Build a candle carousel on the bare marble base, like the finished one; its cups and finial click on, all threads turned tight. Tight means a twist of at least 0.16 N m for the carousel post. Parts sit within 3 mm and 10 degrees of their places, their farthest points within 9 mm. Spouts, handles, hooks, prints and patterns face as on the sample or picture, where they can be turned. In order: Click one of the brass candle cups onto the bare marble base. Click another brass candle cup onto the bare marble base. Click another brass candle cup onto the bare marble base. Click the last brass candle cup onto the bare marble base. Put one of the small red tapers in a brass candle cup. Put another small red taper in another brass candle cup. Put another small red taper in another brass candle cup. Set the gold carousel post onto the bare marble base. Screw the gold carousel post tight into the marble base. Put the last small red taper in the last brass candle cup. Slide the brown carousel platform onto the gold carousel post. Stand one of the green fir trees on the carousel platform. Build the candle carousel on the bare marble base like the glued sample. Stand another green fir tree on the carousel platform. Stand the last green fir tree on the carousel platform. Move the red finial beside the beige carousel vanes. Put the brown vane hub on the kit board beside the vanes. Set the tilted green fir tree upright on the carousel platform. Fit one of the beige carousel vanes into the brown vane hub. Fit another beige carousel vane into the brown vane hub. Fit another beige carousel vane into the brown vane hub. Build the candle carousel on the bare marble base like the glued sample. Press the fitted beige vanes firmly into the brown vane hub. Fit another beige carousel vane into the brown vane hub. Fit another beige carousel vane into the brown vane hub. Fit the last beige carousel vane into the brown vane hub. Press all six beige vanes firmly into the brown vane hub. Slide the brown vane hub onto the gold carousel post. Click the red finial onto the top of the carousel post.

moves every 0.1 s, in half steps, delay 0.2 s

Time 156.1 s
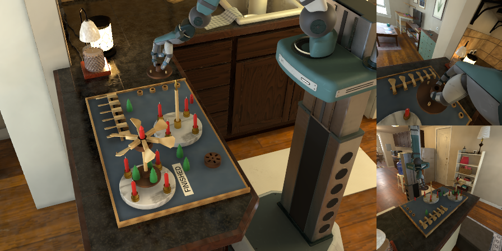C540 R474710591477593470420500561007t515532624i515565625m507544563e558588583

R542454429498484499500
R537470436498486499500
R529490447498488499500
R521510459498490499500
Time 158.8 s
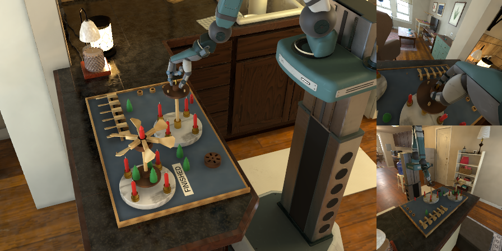C540 R489716568481593467411498545007t515532624i515565625m507544563e559587575

R499560502
R499562502
R502564501
R502564501
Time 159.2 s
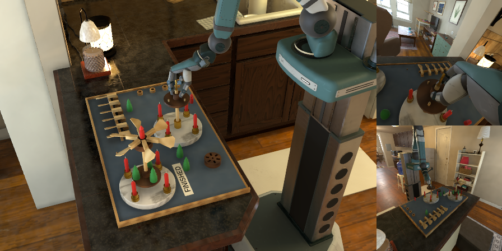C540 R489727568482593467411498545007t515532624i515565625m507544563e548595575

R500562500
R500556500
R501548503
R501532503t504518494m500501499
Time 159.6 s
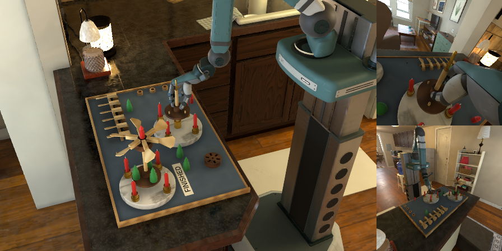C540 R489741568482593467411498545007t515532624i515565625m507544563e537607575

R500520500
R500512500
R500508500
hold
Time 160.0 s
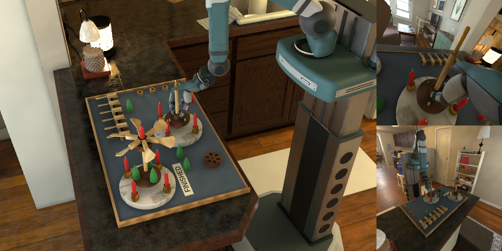C540 R489749568481593467411498545008t516532624i515565625m507545563e532614575

hold
Rt501514496i502486496
Rt501505499i501495499
Rt500499500i500501500
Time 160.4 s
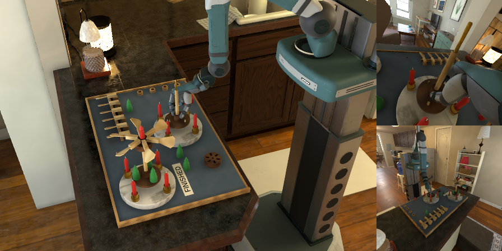C540 R489749568481592467411498545008t516532624i515565625m507545562e531615575

Rt500497500i500503500
Rt500495500i500505500
Rt499491500i500507500m500499505
Rt499493500i500504500m500498507
Rm500498507
Rm499500506
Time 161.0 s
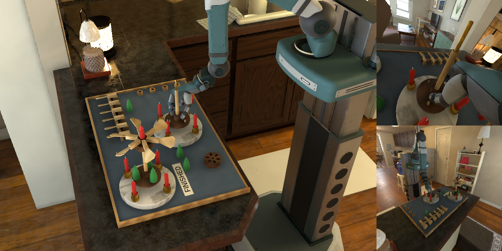C540 R489750568481593467411498545017t516526624i515570625m507545564e531615575

Rm499500505
hold
Rm500500502
hold
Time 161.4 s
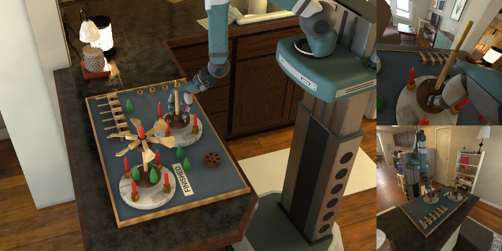C540 R489750568481593467411498545021t515521624i515572625m506543572e531615575

R500494500
R499484502
R500464504
R500448509500502500500
R498448521500504500500
